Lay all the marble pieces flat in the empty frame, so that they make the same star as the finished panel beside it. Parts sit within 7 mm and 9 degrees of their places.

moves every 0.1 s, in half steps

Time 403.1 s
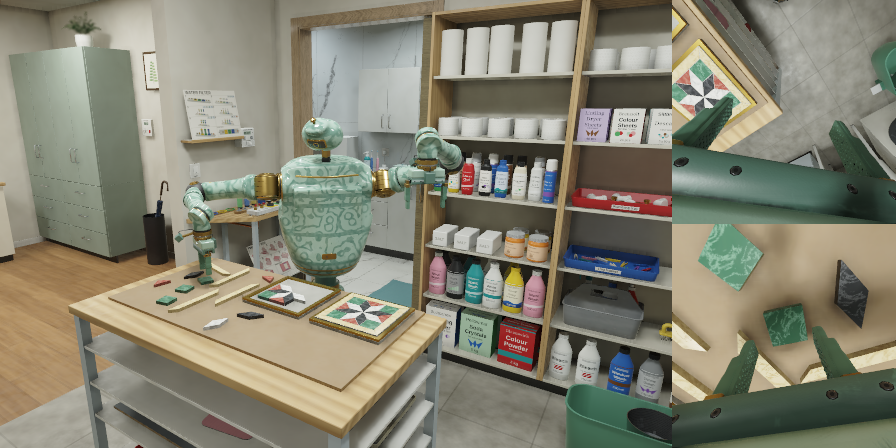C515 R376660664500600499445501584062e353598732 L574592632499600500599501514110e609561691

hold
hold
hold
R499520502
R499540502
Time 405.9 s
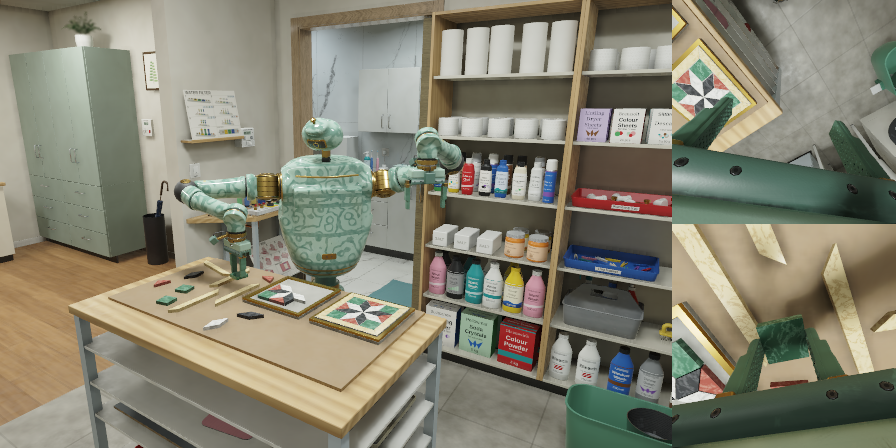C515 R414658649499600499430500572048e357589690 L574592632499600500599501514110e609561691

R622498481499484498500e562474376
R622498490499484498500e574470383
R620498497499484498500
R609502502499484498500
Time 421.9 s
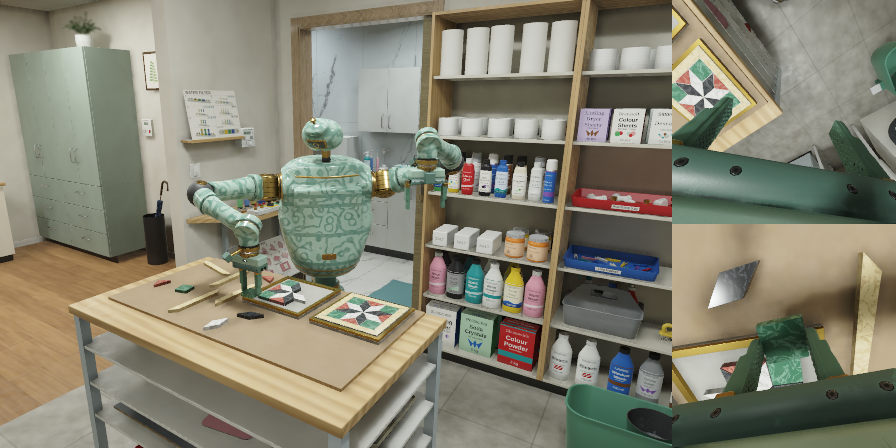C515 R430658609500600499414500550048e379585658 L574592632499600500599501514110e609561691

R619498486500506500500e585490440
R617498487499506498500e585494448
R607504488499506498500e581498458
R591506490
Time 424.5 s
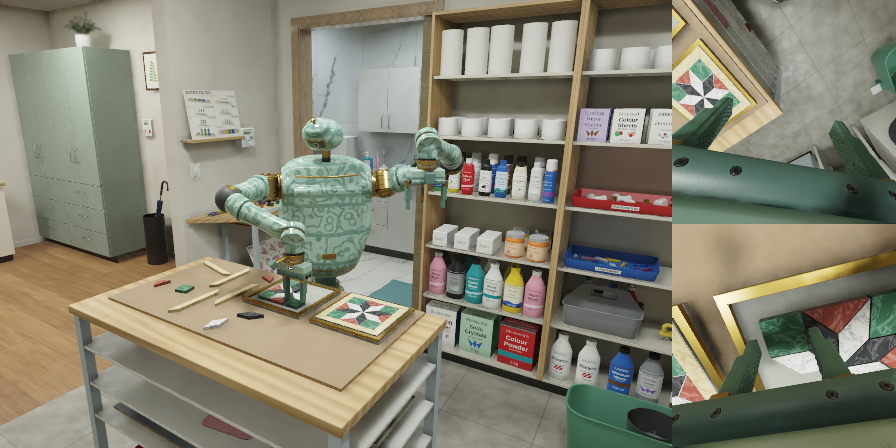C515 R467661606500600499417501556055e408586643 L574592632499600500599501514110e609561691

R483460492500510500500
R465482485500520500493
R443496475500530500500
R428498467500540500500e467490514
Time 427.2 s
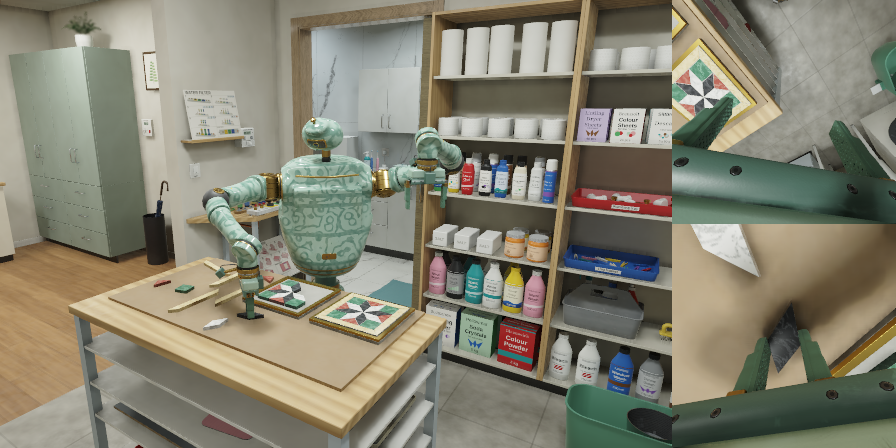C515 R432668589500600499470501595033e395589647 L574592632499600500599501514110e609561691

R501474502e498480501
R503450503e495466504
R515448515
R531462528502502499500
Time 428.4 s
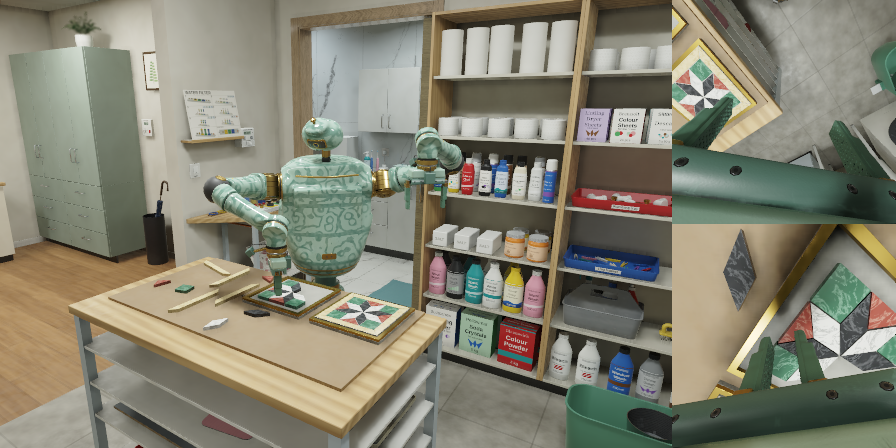C515 R452657606500600500475500597025e397579647 L574592632499600500599501514110e609561691

hold
R484498488
R464500471500502500523
R448500457
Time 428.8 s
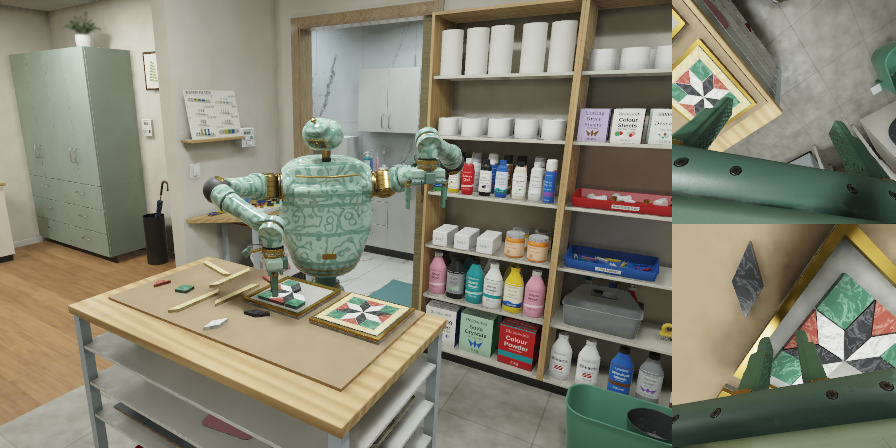C515 R450657604500600500475500597027e396580648 L574592632499600500599501514110e609561691

R437502449498502501500
R445510455
R462518469
R481514485
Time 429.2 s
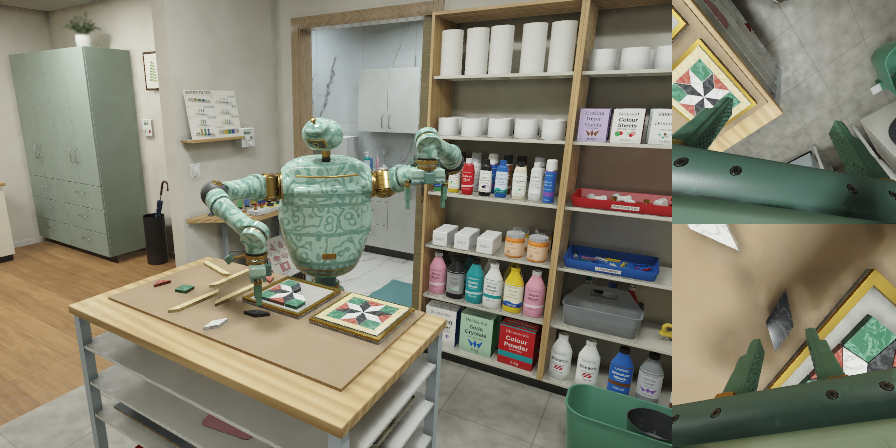C515 R437659594500600499477501597048e394583648 L574592632499600500599501514110e609561691

hold
hold
R501498502
R500502500
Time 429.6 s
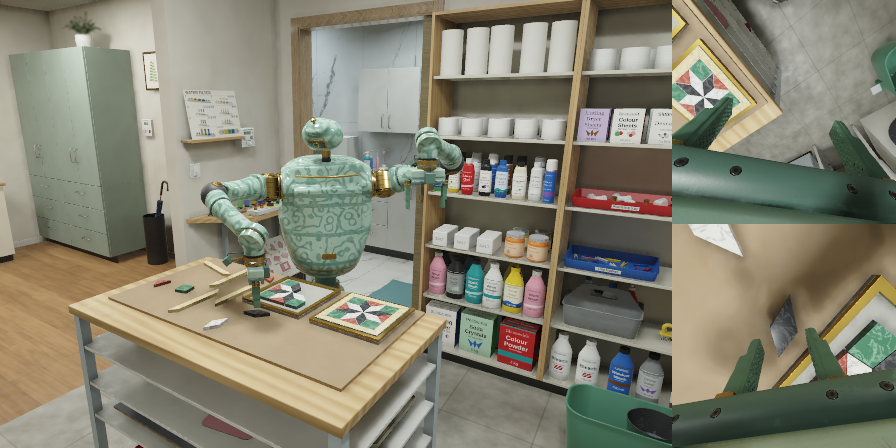C515 R437660593500600499476501597048e394584648 L574592632499600500599501514110e609561691

R500522500
R501540502
R501536502
R500522500499500498500
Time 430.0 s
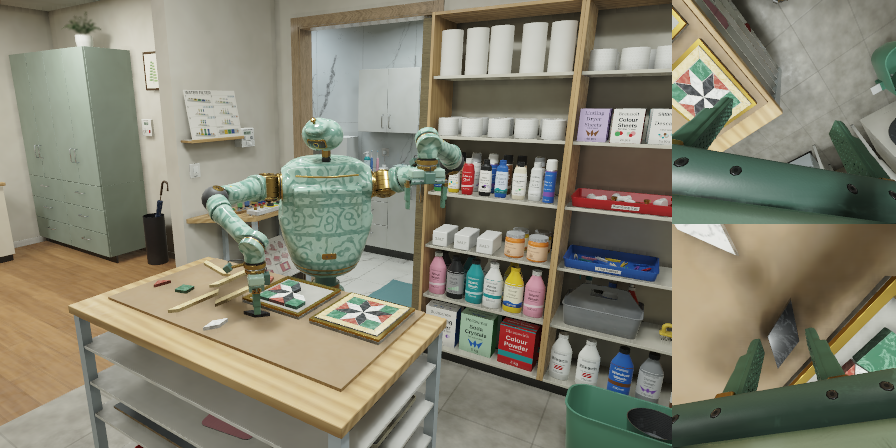C515 R437667593500600499477501597048e395588648 L574592632499600500599501514110e609561691

hold
hold
R501498502
R501500502500500500477
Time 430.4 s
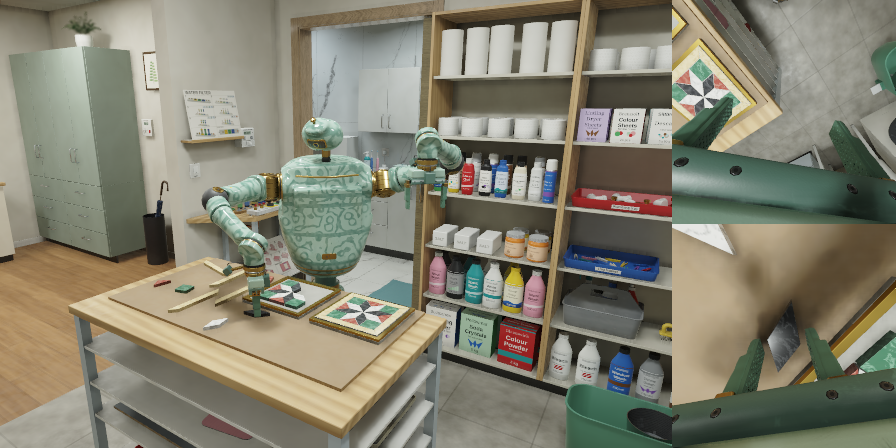C515 R437668593501600499477501597048e395588648 L574592632499600500599501514110e609561691

hold
hold
hold
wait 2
R500474500e500480500
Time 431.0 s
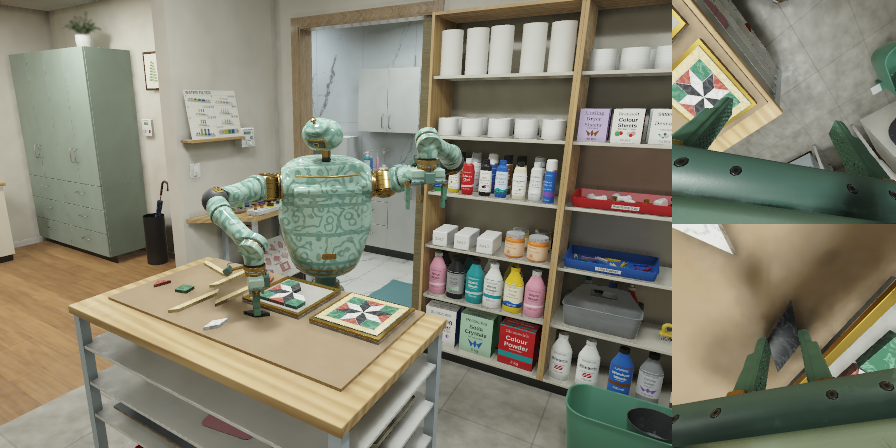C515 R437668593501600499477501597033e395589648 L574592632499600500599501514110e609561691

R503450503
R518450518
R537462533501502502500
R561478551
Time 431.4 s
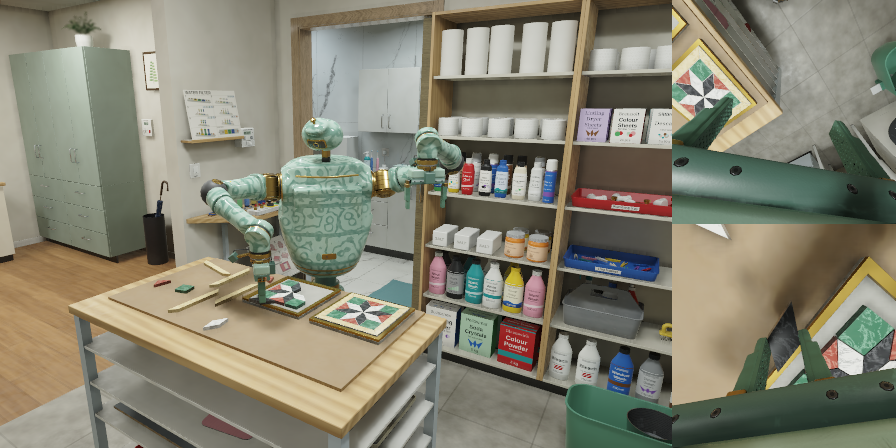C515 R443658598500600499478501597033e394582648 L574592632499600500599501514110e609561691

R580488566502502499500
R591494576
R596498580502504499500e542476486
R591504576e549478484
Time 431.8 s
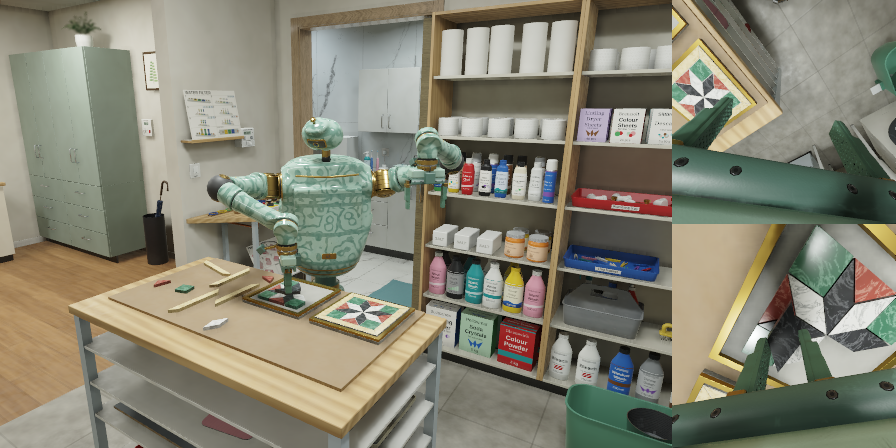C515 R463657615500600499480501598033e401577646 L574592632499600500599501514110e609561691

R580506566500502500500
R561512553
R542512536
R520508519501502498500
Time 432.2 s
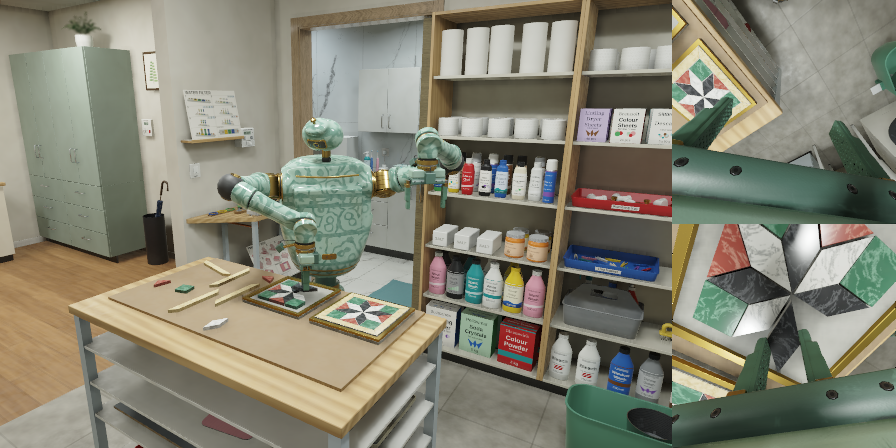C515 R475660625500600499480501598033e410576643 L574592632499600500599501514110e609561691

hold
hold
hold
hold
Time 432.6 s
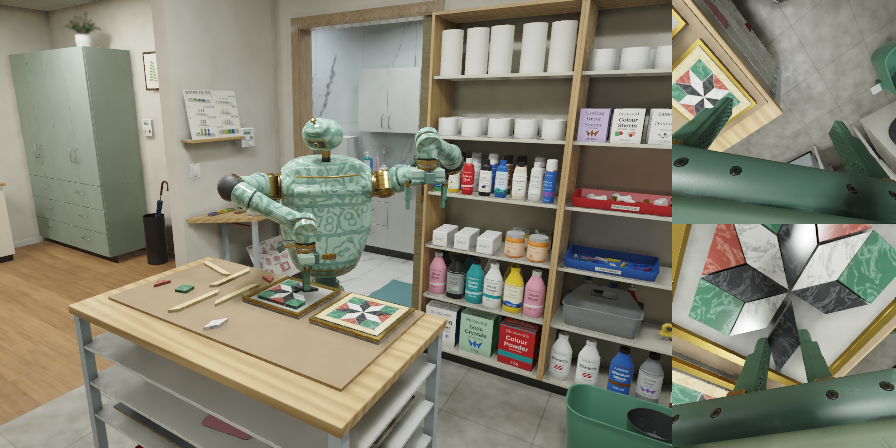C515 R475660625501600500481500598033e410576643 L574592632499600500599501514110e609561691

R500506500
R500514500498498501500
R498516501
R498514501500500500500
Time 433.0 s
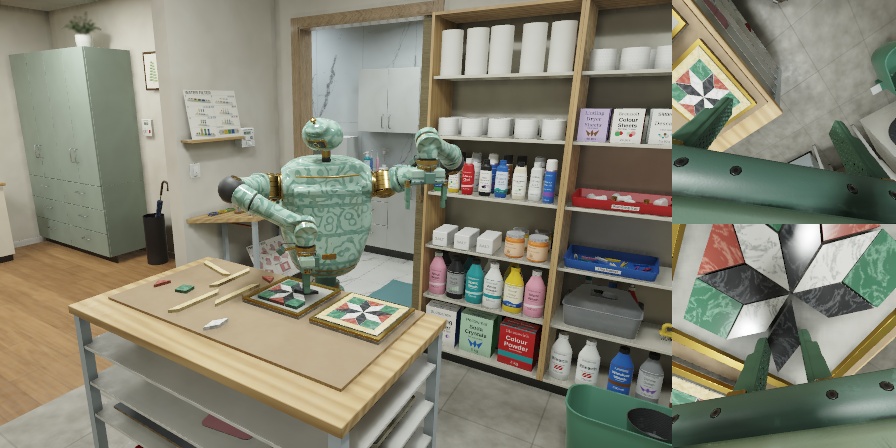C515 R475663625500600499480501598033e411578643 L574592632499600500599501514110e609561691

R498512501
R496508499
R496504499
R498500501500500500510
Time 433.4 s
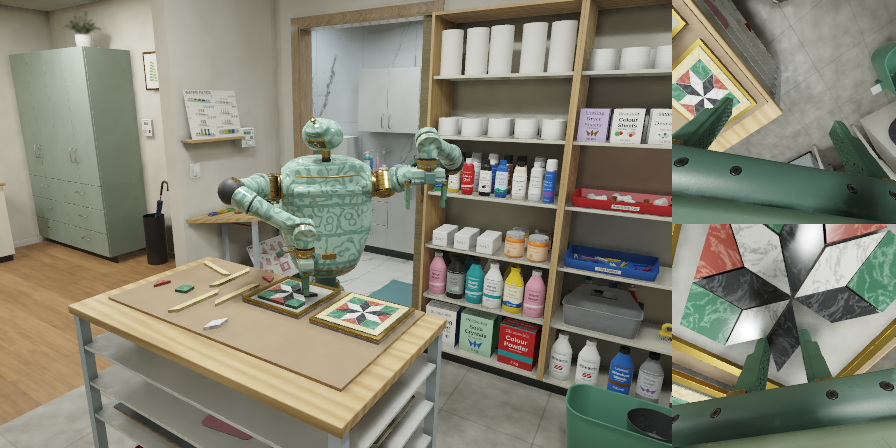C515 R474665624501600499480501598033e411579642 L574592632499600500599501514110e609561691

R501498502500500500507
R501498502
hold
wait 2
R500474500
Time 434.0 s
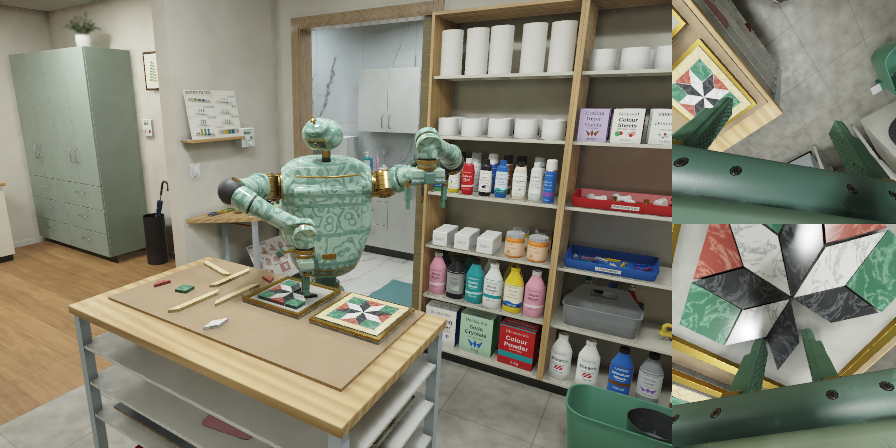C515 R474665625501600499480501598040e411579642 L574592632499600500599501514110e609561691

R498452499
R485462490
R466482477500496500508
R444494458500494500500
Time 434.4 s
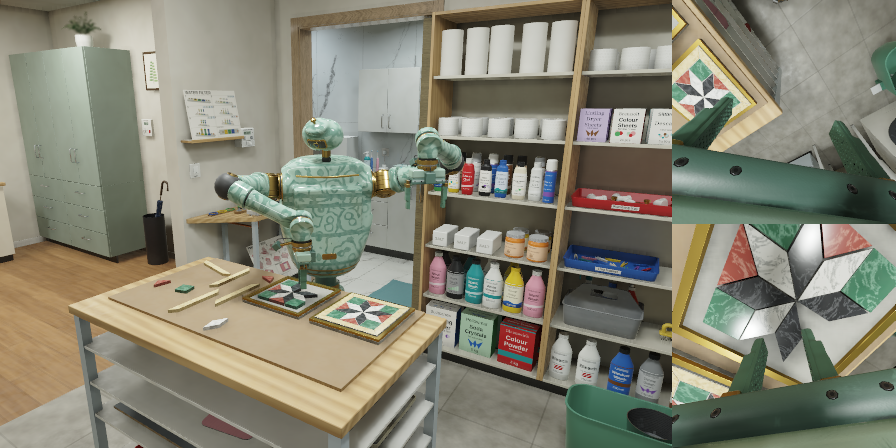C515 R470657622501600499479501598048e407575644 L574592632499600500599501514110e609561691

R425500443500494500500
R415500437500492500500
R410500434500492500500
R407498431498492501500e467512514
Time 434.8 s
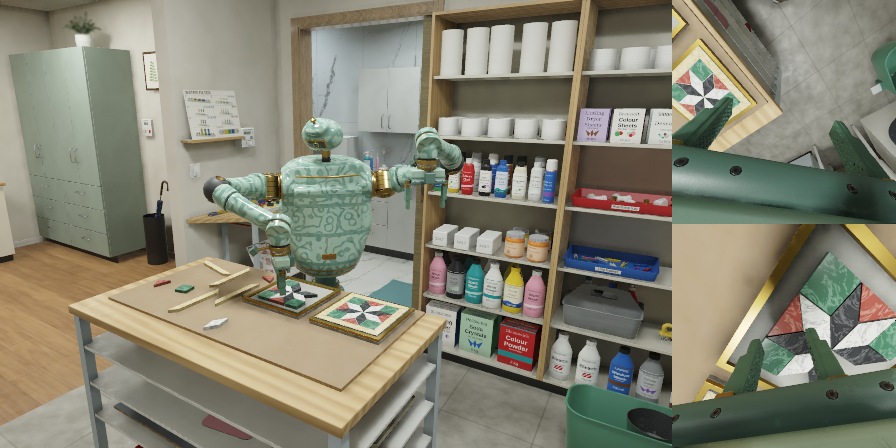C515 R452657608501600500474501596048e396579648 L574592632499600500599501514110e609561691

R409500431498492501500
R409498431498492501500
R407498431499492502500
R409500431501492502500
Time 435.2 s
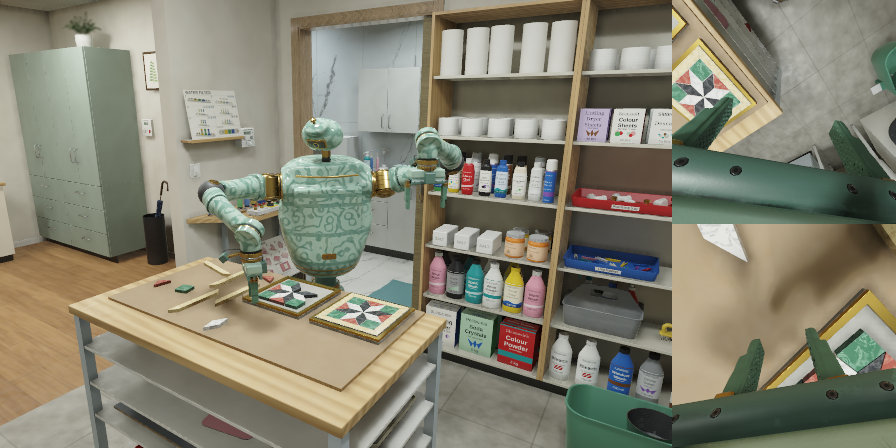C515 R435657594501600499468501595048e391583650 L574592632499600500599501514110e609561691

R411500430498492501500
R417504437498492501500
R428508446498494501500
R446512457498496501500
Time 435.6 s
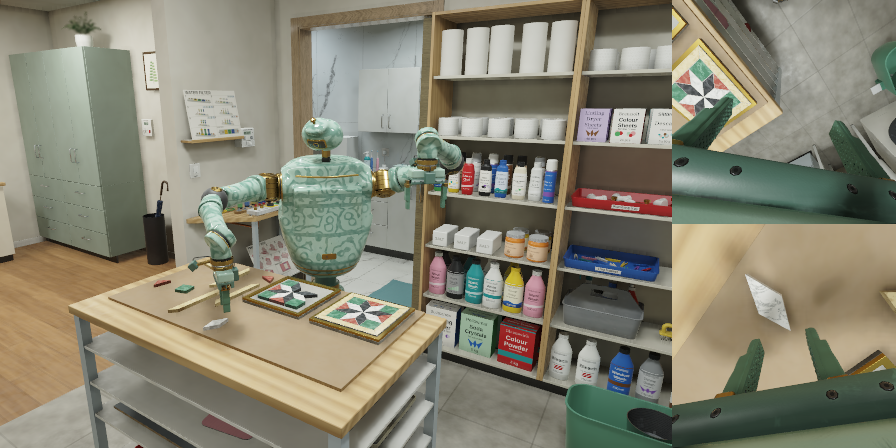C515 R413658579501600500462500593048e395589648 L574592632499600500599501514110e609561691

R464514471498496501500
R483508484499498502500
R496502495
hold
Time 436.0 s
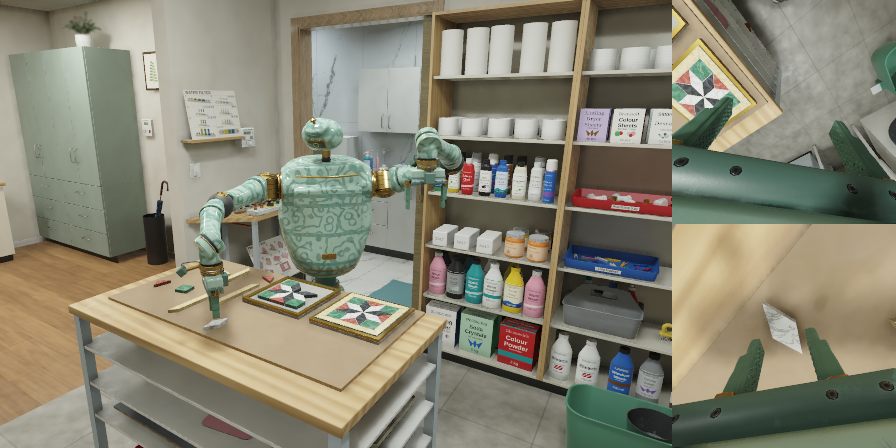C515 R408660575501600500461500592048e400593646 L574592632499600500599501514110e609561691

hold
R501522502
R501542502e510516497
R502538499
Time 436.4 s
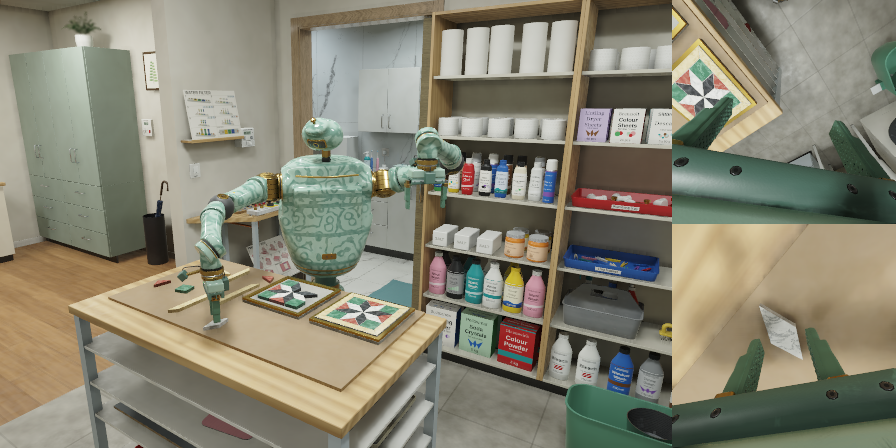C515 R409665575500600500461500592048e401595645 L574592632499600500599501514110e609561691

R500520500
R502508501
hold
hold
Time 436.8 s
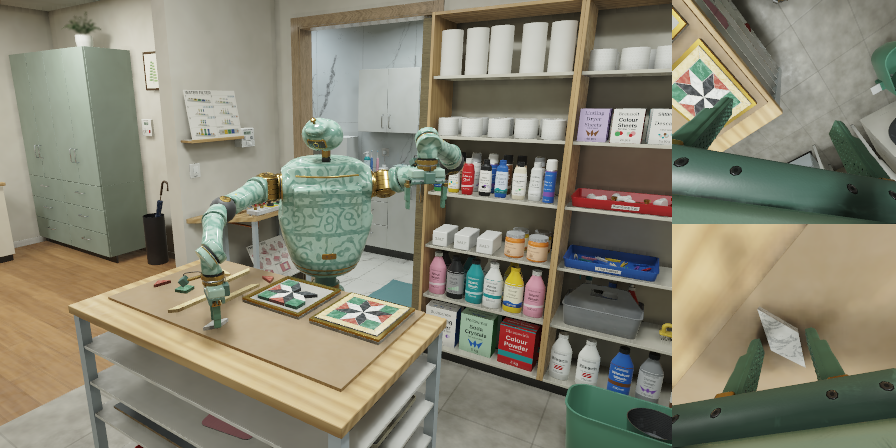C515 R409668575500600500461500592048e402596645 L574592632499600500599501514110e609561691

R498498501500500500477
hold
hold
hold
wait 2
